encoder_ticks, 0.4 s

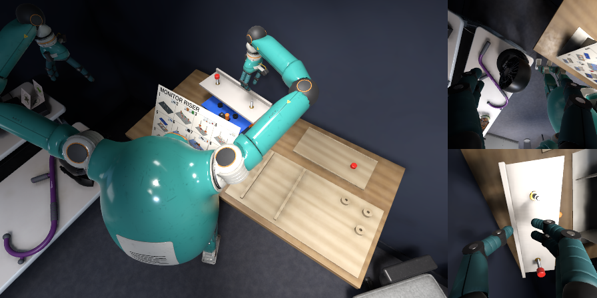R joints 107 69 -81 86 -73 92 81, 522 -267 1066, 0 3 -100, -75 66 2, 29, tips 0 -24 145, 12 22 147, -12 22 146. L joints 148 104 -103 104 -61 114 -59, 332 410 1216, -1 -1 -100, 0 -100 1, 126, tips 0 75 145, 12 -74 147, -12 -74 147. Torso joints 468. Base. Camera -338 -286 1876, 53 10 -84, 13 -99 -3
3268,2837,1128,3024,1217,3099,2971,29,0,-24,145,12,22,147,-12,22,146,3728,3232,880,3227,1354,3347,1382,126,0,75,145,12,-74,147,-12,-74,147,468,0,0,2048

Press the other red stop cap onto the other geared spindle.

3203,3009,1136,3127,1211,3074,2893,29,0,-24,145,12,22,147,-12,21,146,3729,3232,880,3227,1354,3348,1382,126,0,75,145,12,-74,147,-12,-74,147,468,0,0,2048
